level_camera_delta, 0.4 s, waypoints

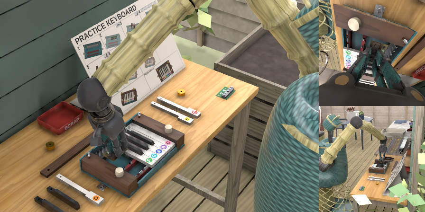R -117 965 1076, 19 95 24, -80 0 60, 15. Camera 1049, 0 61 79, 100 0 0

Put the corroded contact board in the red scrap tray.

R408476600498472501485
